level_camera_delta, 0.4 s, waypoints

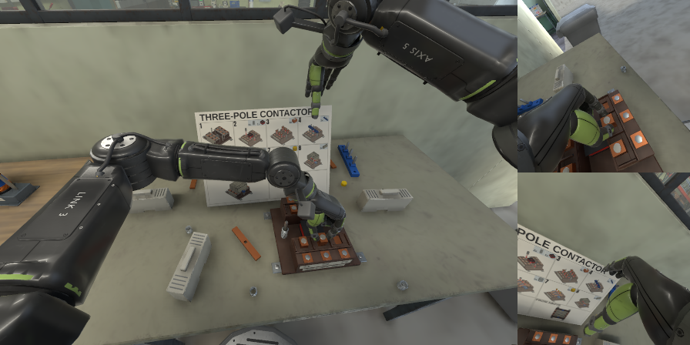R 133 208 464, 0 100 0, 9 0 100, 96, tips 15 -12 123, 21 106 124, 4 106 125, -13 107 122, -28 104 102. L 159 446 234, 3 97 -23, -99 0 -11, 6, tips 16 -32 124, 16 -60 125, 7 -45 63, -10 -43 56, -22 -42 51. Base. Camera 533, 0 70 72, 100 0 0

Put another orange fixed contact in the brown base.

R500500500 L498500501500500500494t501489497i502510497m500500501r500500500l500500500 B500500500
